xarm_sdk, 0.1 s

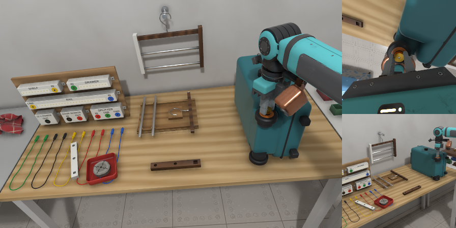R 602 -58 1045, 0 0 -100, 15 -99 0, 24. Camera 159 393 1570, 72 -22 -66, -39 -91 -12
arm.set_servo_cartesian([601.6, -58.1, 1045.4, -180.0, -0.1, 8.6])
arm.set_gripper_position(186)

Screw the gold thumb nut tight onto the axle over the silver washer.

arm.set_servo_cartesian([600.8, -58.3, 1044.8, -180.0, 0.0, 7.8])
arm.set_gripper_position(0)
